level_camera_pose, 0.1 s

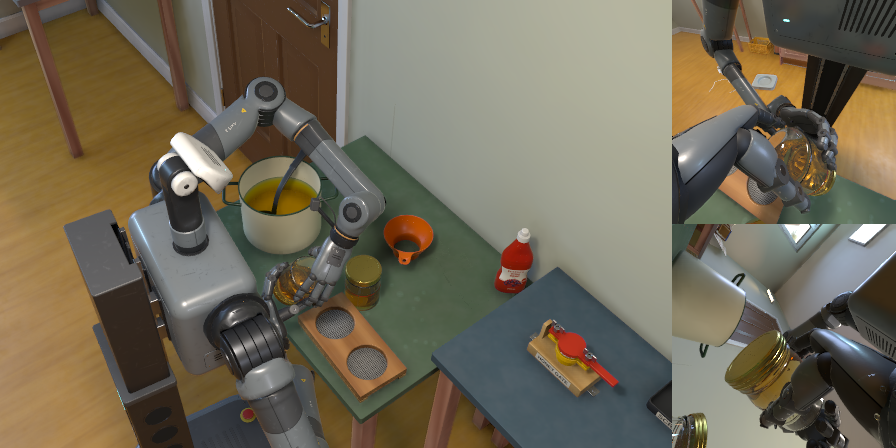R -76 1478 1111, 68 -27 68, -69 -54 47, 85, tips 17 -5 124, 28 97 126, 6 96 126, -17 99 121. L -50 1435 1101, -42 85 32, 17 -27 95, 96, tips 17 13 122, 29 -107 123, 6 -107 125, -18 -107 121. Base. Camera 1644, 1 75 66, 100 -1 0
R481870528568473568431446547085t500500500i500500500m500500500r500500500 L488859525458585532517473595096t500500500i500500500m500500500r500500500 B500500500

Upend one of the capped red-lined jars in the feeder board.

R481869528568473568431446547070t501536501i502482502m497490500 L488859525458585532517473595095t500493501i500504501m500503500r500503500
